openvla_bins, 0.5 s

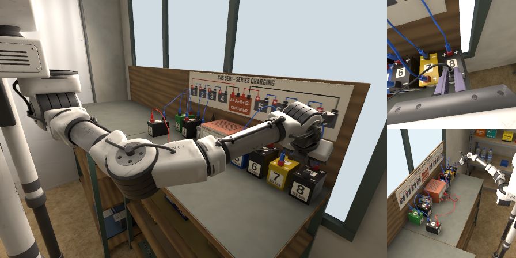R 355 99 552, 52 53 66, 63 29 -72, 13. Base. Camera 410, 4 -94 -33

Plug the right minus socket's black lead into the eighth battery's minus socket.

128 138 132 128 128 128 1 128 128 128
